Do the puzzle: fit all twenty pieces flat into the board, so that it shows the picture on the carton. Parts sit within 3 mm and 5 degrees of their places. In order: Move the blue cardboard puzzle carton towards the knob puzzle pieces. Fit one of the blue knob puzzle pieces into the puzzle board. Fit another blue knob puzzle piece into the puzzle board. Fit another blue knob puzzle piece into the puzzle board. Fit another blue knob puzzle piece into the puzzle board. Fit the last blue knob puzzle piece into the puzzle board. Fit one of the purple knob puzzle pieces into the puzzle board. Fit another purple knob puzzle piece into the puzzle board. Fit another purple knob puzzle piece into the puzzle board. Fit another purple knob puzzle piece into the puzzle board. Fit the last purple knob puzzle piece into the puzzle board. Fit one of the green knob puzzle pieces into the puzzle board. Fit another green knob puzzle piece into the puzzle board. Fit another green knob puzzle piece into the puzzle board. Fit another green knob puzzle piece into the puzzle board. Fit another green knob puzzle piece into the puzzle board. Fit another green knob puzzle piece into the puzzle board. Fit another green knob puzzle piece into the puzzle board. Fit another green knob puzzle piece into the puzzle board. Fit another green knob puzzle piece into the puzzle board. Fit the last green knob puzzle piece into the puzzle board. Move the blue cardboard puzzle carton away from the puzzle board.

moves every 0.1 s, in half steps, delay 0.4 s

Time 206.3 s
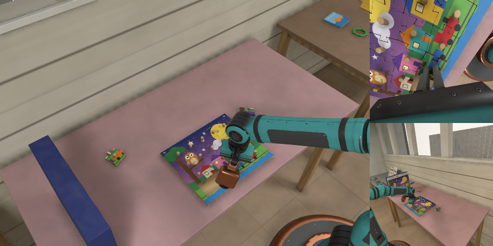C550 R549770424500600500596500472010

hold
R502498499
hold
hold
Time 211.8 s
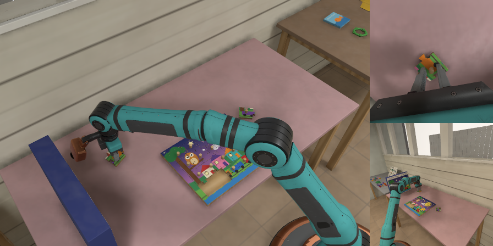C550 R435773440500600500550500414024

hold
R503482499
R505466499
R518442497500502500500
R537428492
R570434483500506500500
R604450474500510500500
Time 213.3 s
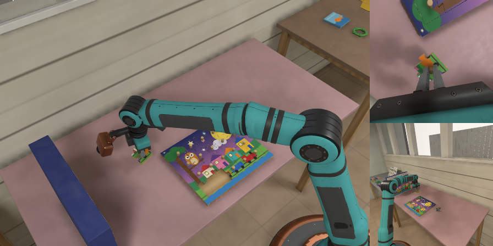C550 R466760432500600500541500409011

R667496459498516499500
R669496459498516499500
R665498460500516500500
R658504463500516500500
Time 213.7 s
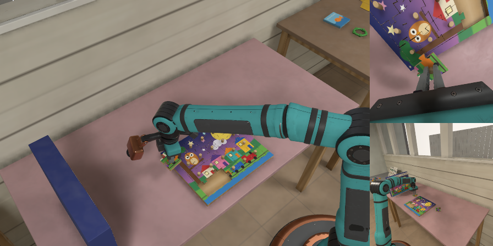C550 R493760426500600501532501405011

R631520469500514498500
R600536475500510498500
R562544486
R532542492
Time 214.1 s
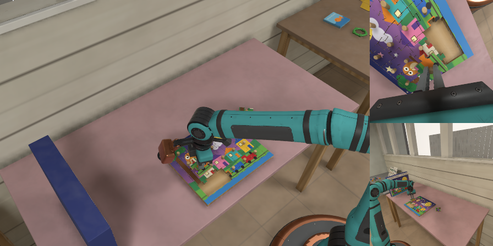C550 R520760419499600500523500403011

R515528497
hold
R502502498
hold
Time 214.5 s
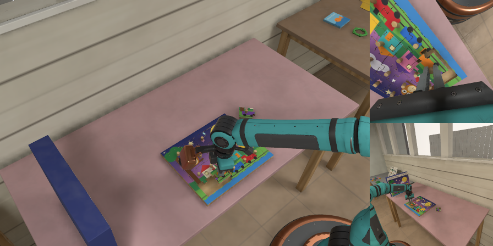C550 R536766415500600500518500402011

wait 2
R500498498
R500502498
R500506498
R502510500
R502510500
R502512500
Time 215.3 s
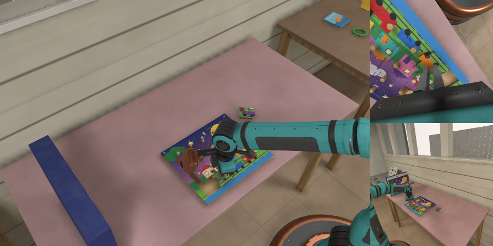C550 R537769415500600500518500402011

R502512498
R502510498
hold
hold
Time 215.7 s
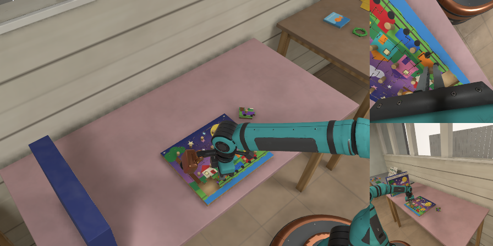C550 R537770415500600500518500402011

R502498498
hold
hold
hold
R502498500500500500515
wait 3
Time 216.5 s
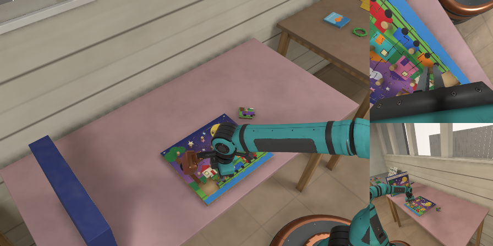C550 R537772415500600500518500402011

R502496498
R502486500
R504474503
R506454513
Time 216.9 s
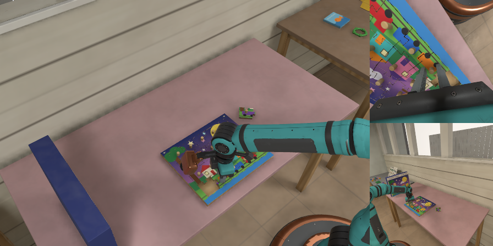C550 R537772415500600500518500402026

R511440530
R521442565
R533458600
R541476632
R546488651
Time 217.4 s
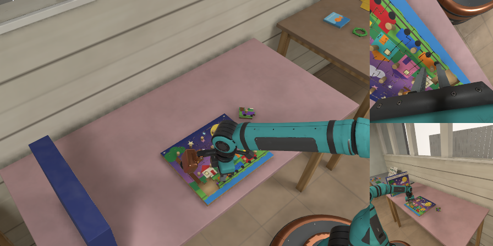C550 R537769415500600500518500402026

R550494660
R552498664
R553498666
R553500666
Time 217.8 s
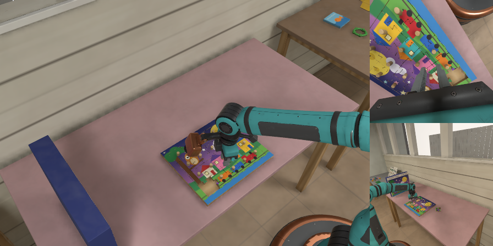C550 R541761429500600500518500402026

R553500668
R551502666
R549510655
R544520638
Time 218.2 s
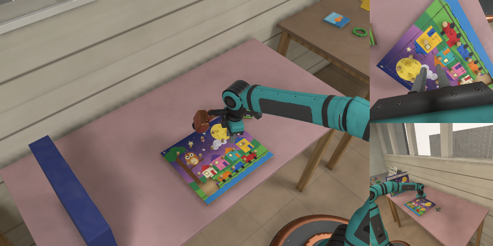C550 R548761455500600499518499402026

R534528604
R522532569
R512524535
hold
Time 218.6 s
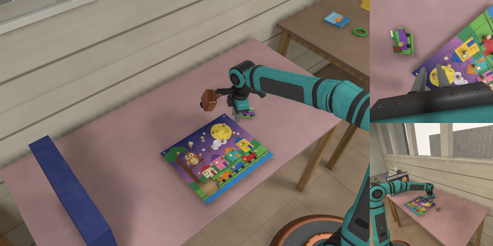C550 R556761482500600499518499402026

R501504504
R500500500
hold
hold
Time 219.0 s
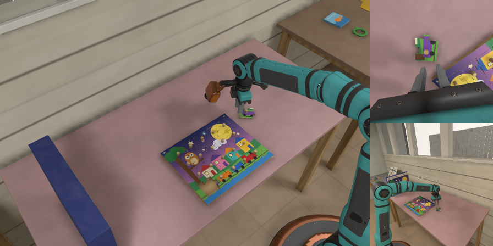C550 R561766496500600499518499402026

R510500500
R522504502
R540516505
R552526507
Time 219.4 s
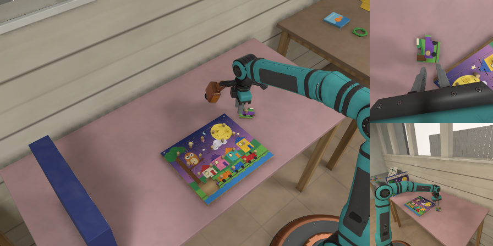C550 R561767497500600500518500402026

R548532507
R536526504
R520518502
hold
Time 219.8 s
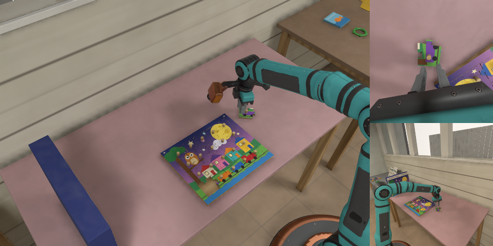C550 R565769498500600500518500402026

hold
R500498500500500500474
hold
hold
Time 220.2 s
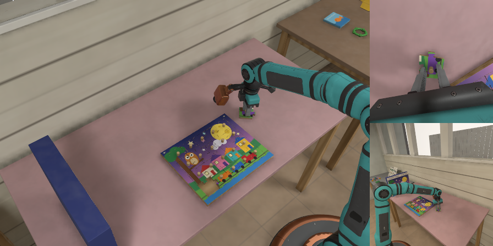C550 R570773499500600500518500402026

hold
hold
hold
hold
hold
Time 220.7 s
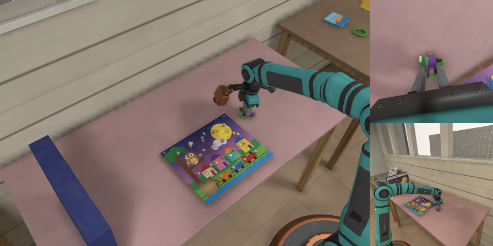C550 R570773499500600500518500402026

R500484498
R499468494
R493444482500496500500
R486430467500492500500
R471434438500486500500
R457450408500478500500
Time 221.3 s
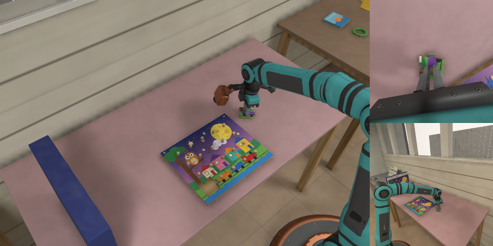C550 R570773499500600500518500402010

R443470379500472500500
R435484360500468500500
R428492351499464502500
R427496347499464502500
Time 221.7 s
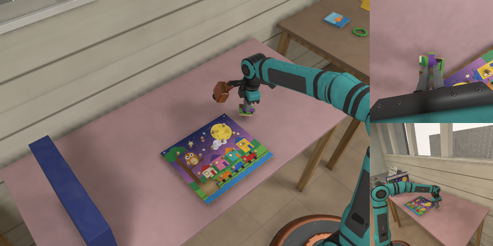C550 R568764494500600500522500402010

R427496347497464501500
R427498346497464501500
R429496346497464501500
R427498346497462501500
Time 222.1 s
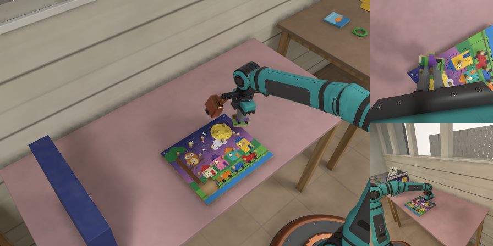C550 R558760474501600501538501407010

R428496347499464502500
R428498347499464502500
R431500349499464502500
R435506356497466500500
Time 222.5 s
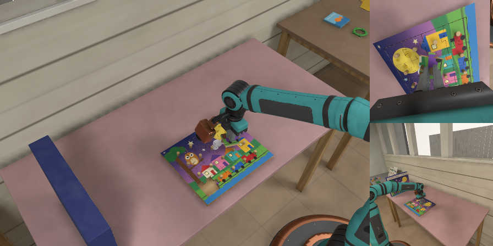C550 R546760449501600501556500417010

R444520379497470500500
R457536408498478501500
R474544444498486501500
R489544471
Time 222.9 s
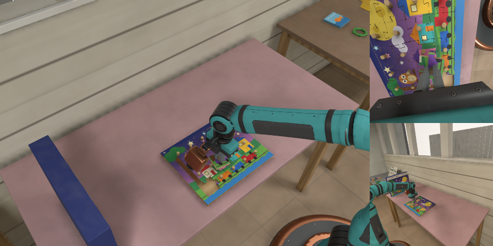C550 R534760424500600501572501431010

R496530488
hold
hold
hold
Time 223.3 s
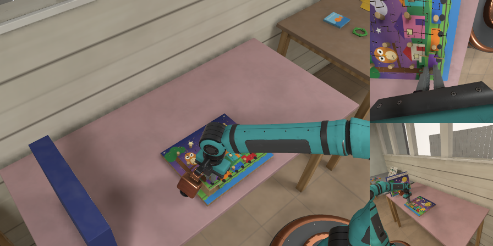C550 R526765407500600501581500442010

hold
R503498500
hold
R503502500
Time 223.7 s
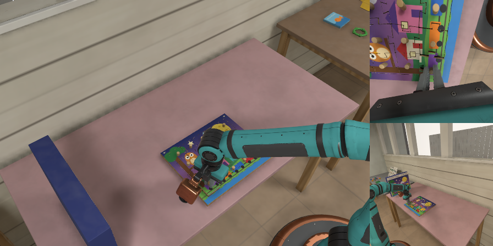C550 R525769406500600500582500443010

R503506500
R503510500
R503510500
R502510499
R502510499
R500510500
hold
